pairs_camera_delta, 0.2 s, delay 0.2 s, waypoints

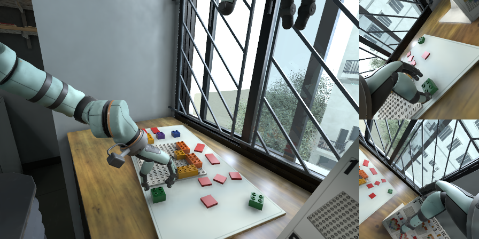R 86 -109 184, -6 94 33, 88 -11 47, 81, tips 13 -10 103, 18 89 104, 3 90 105. L -54 161 454, -5 94 33, -93 7 -37, 42, tips 13 -12 104, 20 -67 105, 5 -67 105. Camera 356, 5 -94 -33

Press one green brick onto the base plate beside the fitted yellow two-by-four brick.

R: position x=+0 y=+0 z=+0 rotation rx=+0.0 ry=+0.0 rz=-0.1 thumb thumb_x=+0 thumb_y=+0 thumb_z=+0 | L: position x=-1 y=+21 z=+9 grip=-10 thumb thumb_x=+0 thumb_y=-5 thumb_z=+0 index index_x=+0 index_y=+5 index_z=+0 middle middle_x=+0 middle_y=+5 middle_z=+0
